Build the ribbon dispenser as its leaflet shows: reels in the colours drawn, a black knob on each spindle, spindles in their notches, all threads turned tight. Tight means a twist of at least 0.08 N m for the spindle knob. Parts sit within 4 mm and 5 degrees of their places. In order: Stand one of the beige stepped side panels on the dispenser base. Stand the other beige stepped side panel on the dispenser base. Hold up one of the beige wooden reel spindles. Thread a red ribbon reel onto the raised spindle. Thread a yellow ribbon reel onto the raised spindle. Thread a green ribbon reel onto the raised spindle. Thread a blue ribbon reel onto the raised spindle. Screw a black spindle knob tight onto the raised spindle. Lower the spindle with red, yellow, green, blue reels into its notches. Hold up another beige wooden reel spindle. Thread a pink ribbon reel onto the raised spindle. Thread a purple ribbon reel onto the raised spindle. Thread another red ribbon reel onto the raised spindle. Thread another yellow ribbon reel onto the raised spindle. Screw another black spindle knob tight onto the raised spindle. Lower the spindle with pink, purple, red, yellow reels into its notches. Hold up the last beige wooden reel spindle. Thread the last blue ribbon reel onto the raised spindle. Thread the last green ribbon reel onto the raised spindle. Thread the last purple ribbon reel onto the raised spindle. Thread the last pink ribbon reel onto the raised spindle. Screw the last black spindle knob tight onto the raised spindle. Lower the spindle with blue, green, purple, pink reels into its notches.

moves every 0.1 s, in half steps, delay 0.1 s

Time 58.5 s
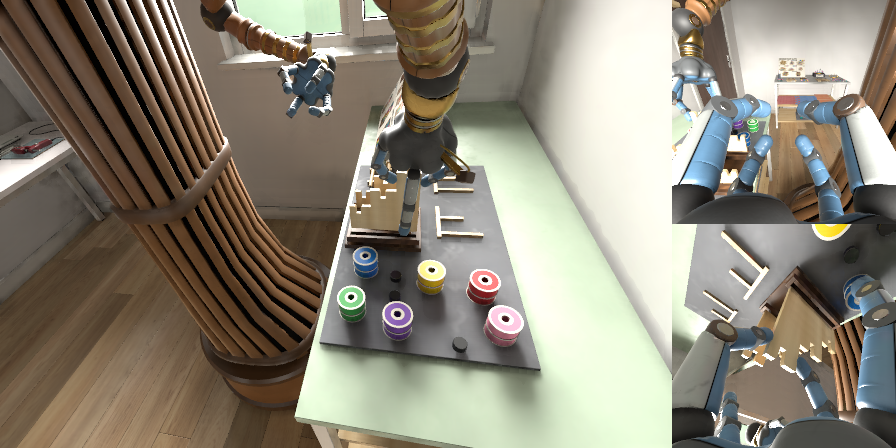C541 R527595390499591542402490519046t500466678i616500677m500533679r371500671e488469286 L469571453482500402430429513056t500538679i537500679m500463679r463500679e395533567

hold
R498502498500498502500
R500504498
R500506500500500502500
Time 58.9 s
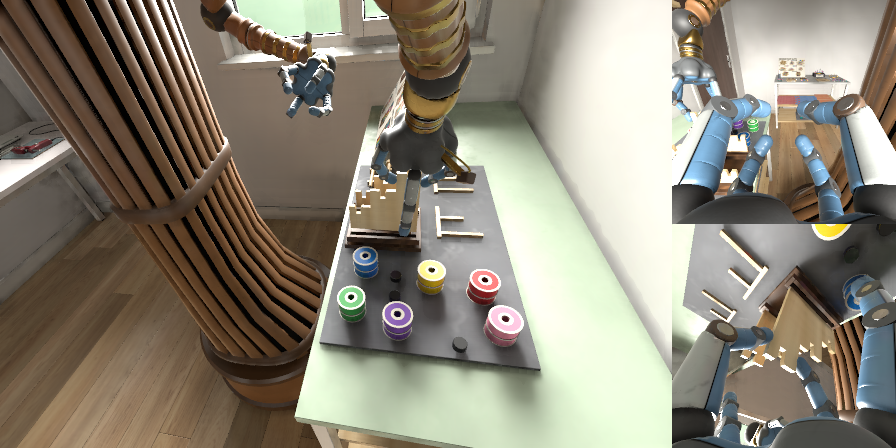C541 R527596390498591542402489518046t500466678i616500677m500533679r371500671e489470287 L469571453482500402430429513056t500538679i537500679m500463679r463500679e395533567

R500506500501500504500
R500506500m501490496
R500504500500498502500
R498504498501498504500
